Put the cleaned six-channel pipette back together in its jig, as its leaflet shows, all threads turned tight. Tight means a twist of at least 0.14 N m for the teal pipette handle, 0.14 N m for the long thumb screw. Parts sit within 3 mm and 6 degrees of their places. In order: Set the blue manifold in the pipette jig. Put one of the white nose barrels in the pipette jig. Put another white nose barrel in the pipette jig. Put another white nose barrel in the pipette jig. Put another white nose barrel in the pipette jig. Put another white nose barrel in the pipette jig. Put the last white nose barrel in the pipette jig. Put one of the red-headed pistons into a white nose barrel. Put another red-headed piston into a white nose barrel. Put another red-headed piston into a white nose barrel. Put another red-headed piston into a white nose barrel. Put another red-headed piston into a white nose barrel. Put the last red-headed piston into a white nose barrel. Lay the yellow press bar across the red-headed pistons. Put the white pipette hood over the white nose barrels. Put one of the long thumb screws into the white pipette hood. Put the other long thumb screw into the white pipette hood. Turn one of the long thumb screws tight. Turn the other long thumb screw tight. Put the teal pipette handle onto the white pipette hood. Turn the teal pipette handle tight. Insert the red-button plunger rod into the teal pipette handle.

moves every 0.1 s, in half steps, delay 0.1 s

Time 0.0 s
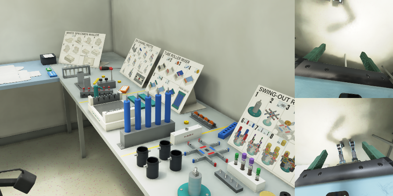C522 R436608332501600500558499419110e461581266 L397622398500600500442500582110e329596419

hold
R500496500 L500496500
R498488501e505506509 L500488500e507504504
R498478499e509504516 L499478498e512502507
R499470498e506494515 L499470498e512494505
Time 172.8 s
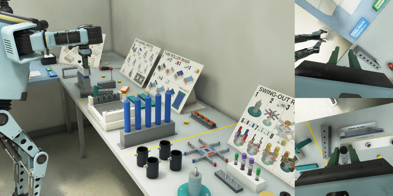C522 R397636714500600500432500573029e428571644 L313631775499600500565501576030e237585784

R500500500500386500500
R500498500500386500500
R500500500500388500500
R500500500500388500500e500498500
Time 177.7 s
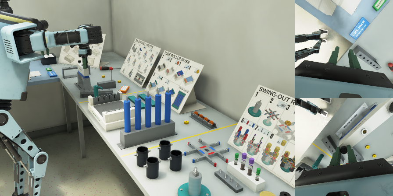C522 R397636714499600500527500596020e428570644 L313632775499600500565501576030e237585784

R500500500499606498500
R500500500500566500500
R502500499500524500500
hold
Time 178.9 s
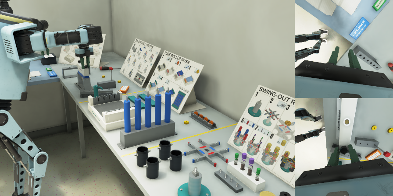C522 R397636714500600500559500581029e428571644 L313631775499600500565501576030e237585784

R500500500500392500500
R500500500500388500500
R500500500500388500500
R500500500500388500500e500496500
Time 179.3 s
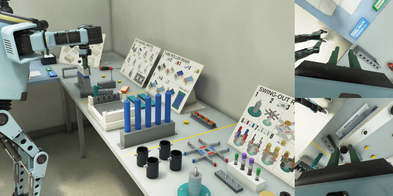C522 R397636714500600500480500598029e428571644 L313631775499600500565501576030e237585784

R500500500500386500500
R500500500500386500500
R500500500500388500500
R500500500500388500500e500498500
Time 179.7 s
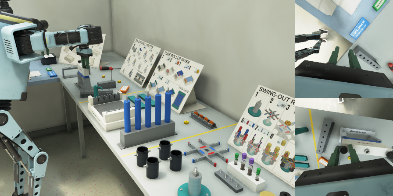C522 R397636714500600500413500550029e428571644 L313631775499600500565501576030e237585784

R500500500500388500500
R500500500500388500500
R500500500500388500500
R500500500500388500500e500498500
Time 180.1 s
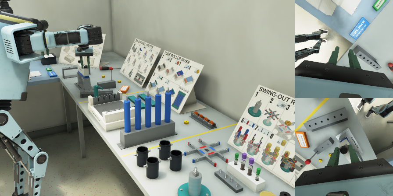C522 R397636714500600500405500468029e428571644 L313631775499600500565501576030e237585784

R500500500498388501500
R500500500498388501500
R500500500501388502500
R500500500501388502500e499498498
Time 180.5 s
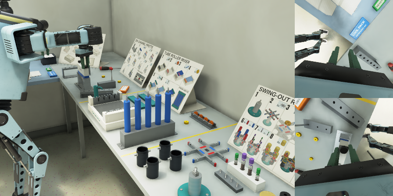C522 R397636714500600500462500408029e428572644 L313631775499600500565501576030e237585784

R500500500500388500500
R500500500500388500500
R500502500500388500500
R500500500500388500500e500496500
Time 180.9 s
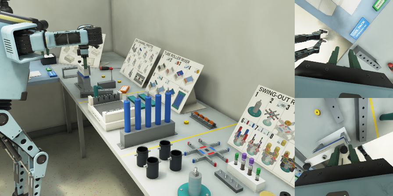C522 R397636714500600500544500410029e428572644 L313632775499600500565501576030e237585784

R500500500500388500500
R500498500500388500500
R500500500500388500500
R500500500500394500500
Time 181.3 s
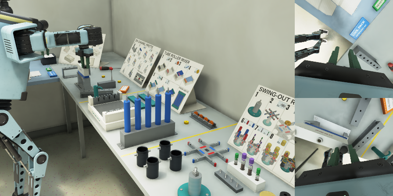C522 R397636714500600500596500473029e428572644 L313631775499600500565501576030e237585784

R500500500500434500500
R500500500500478500471
hold
hold
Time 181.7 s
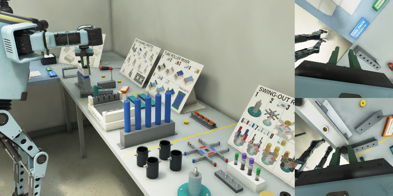C522 R397636714500600500600500502021e428572644 L313631775499600500565501576030e237585784

hold
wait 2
R500500500500546500500e499492502
R500500500500594500500
R500500500500610500500
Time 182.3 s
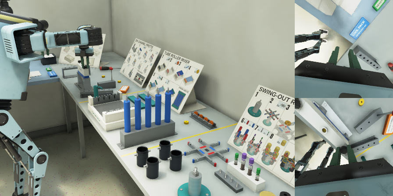C522 R397636714500600500598500478020e428572644 L313631775499600500565501576030e237585784

R500500500500612500500
R500500500500612500500e500496500
R500500500500612500500
R500500500500612500500
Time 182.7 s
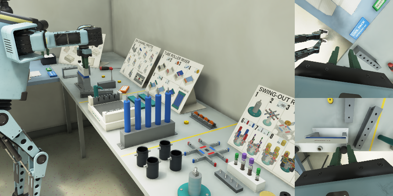C522 R397636714500600500549500413020e428572644 L313632775499600500565501576030e237585784

R500500500500612500500
R500500500500612500500e499494502
R500500500500614500500
R500500500500612500500
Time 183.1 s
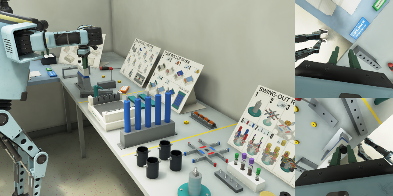C522 R397636714500600500467500406020e428571644 L313631775499600500565501576030e237585784

R500500500500612500500
R500500500500612500500e501496502
R500500500500612500500
R500500500500612500500
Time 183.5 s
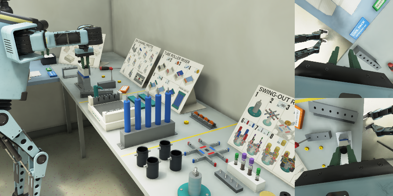C522 R397637714500600500407500462020e428571644 L313632775499600500565501576030e237585784

R501500502500612500500
R501500502500612500500e498494501
R500500500500612500500
R500500500500614500500
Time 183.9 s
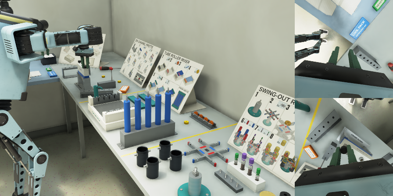C522 R397636714500600500410500544020e428571644 L313631775499600500565501576030e237585784

R500500500500614500500
R500500500500612500500e500494500
R500500500500612500500
R500500500500612500500
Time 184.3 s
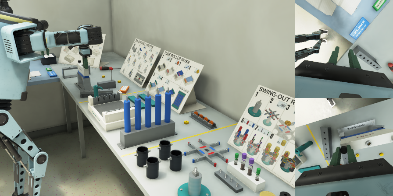C522 R397637714500600500474500597020e428570644 L313631775499600500565501576030e237585784

R500500500500612500500
R500500500500612500500e500496500
R500500500500604500500
R500500500500566500500
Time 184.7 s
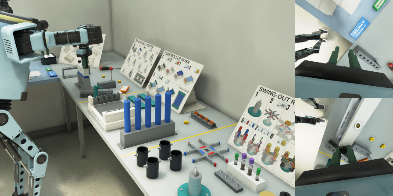C522 R397637714500600500555500584020e428570644 L313631775499600500565501576030e237585784

hold
hold
hold
R500500500500500500510
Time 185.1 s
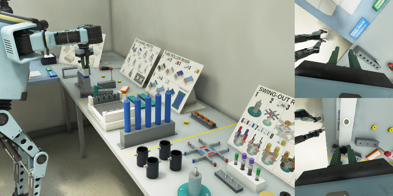C522 R397637714500600500570500572020e428570644 L313631775499600500565501576030e237585784

R500500500500500500509
hold
hold
R500500500500474500500
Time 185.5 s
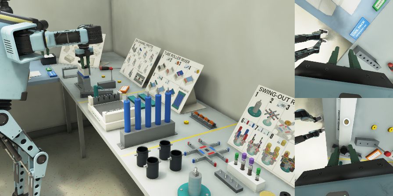C522 R397637714500600500570500572029e428570644 L313631775499600500565501576030e237585784

R500500500500430500500
R500500500500400500500
R500500500500392500500e500496500
R500500500500390500500
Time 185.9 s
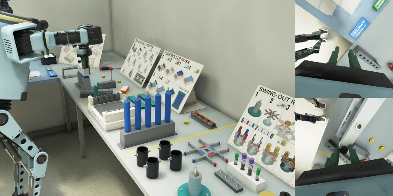C522 R397637714500600500512500599029e428571644 L313632775499600500565501576030e237585784

R500498500500390500500
R500500500500390500500
R500500500500390500500e500498500
R500500500500388500500
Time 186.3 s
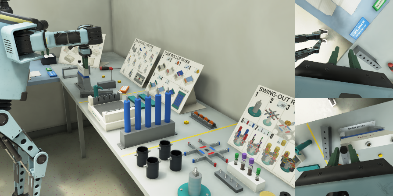C522 R397637714500600500435500576029e428571644 L313631775499600500565501576030e237585784

R500498500500388500500
R500500500500390500500
R500500500500390500500e500498500
R500500500500390500500
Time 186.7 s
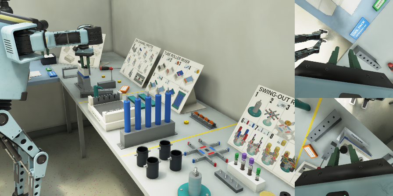C522 R397636714500600500400500502029e428571644 L313631775499600500565501576030e237585784

R500500500500390500500
R500500500500388500500
R500500500498388501500e500498500
R502500499498390501500
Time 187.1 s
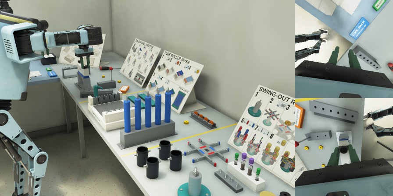C522 R397636714500600500432500427029e428571644 L313631775499600500565501576030e237585784

R500500500500390500500
R500500500501390502500
R500500500500390500500e500496500
R500500500500390500500
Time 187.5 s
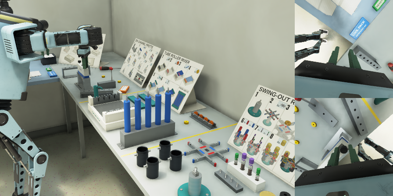C522 R397636714500600500508500400029e428571644 L313632775499600500565501576030e237585784

R500500500500388500500
R500500500500388500500
R500500500500390500500e499498502
R500500500498390501500
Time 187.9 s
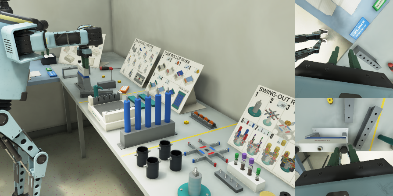C522 R397636714500600500580500439029e428572644 L313631775499600500565501576030e237585784

R500500500500390500500
R500502500500414500500
R500500500500458500500
R500500500500490500471
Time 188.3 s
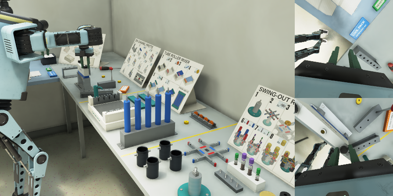C522 R397636714500600500600500495029e428572644 L313631775499600500565501576030e237585784

hold
hold
hold
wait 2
R500500500500546500500e500494500
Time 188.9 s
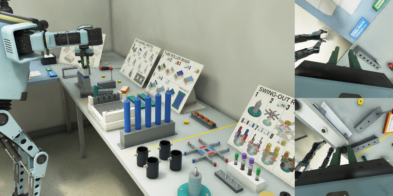C522 R397636714500600500600500495020e428572644 L313631775499600500565501576030e237585784

R500500500500592500500
R500500500500610500500
R500500500500610500500
R500500500500610500500e499494502
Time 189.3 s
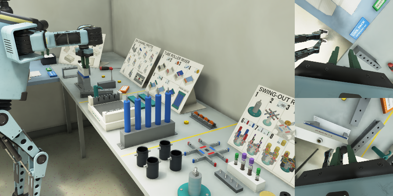C522 R397636714500600500576500435020e428572644 L313631775499600500565501576030e237585784

R500500500500612500500
R500500500500612500500
R500500500500610500500
R500500500500610500500e500496500
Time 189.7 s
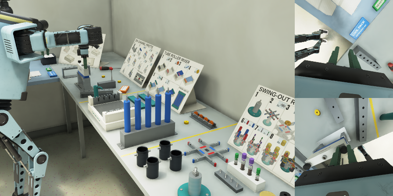C522 R397636714500600500503500400020e428572644 L313631775499600500565501576030e237585784

R500500500500610500500
R500500500500610500500
R500500500500612500500
R500500500500612500500e499496502
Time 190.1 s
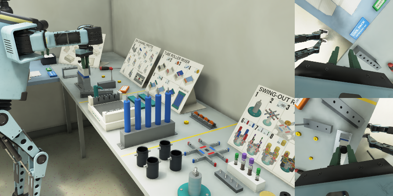C522 R397637714500600500428500431020e428572644 L313631775499600500565501576030e237585784

R500500500500610500500
R500500500500610500500
R500500500500610500500
R500500500500610500500e499494502
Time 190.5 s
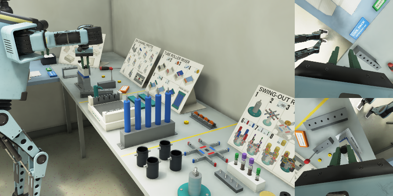C522 R397637714500600500400500507020e428572644 L313631775499600500565501576030e237585784

R500500500500612500500
R500500500500612500500
R500500500500610500500
R500500500500610500500e500496500
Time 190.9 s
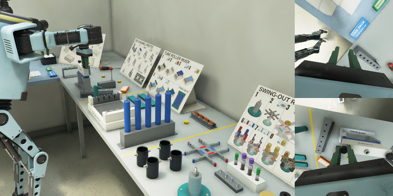C522 R397637714500600500439500579020e428571644 L313631775499600500565501576030e237585784

R500500500500610500500
R500500500500610500500
R500500500500612500500
R500500500500612500500e500494500
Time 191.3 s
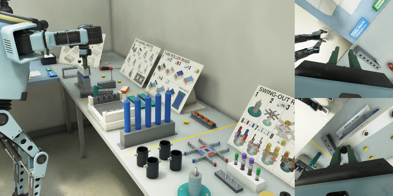C522 R397637714500600500517500599020e428571644 L313631775499600500565501576030e237585784

R500500500500604500500
R500500500500564500500
R502500499500522500500
hold
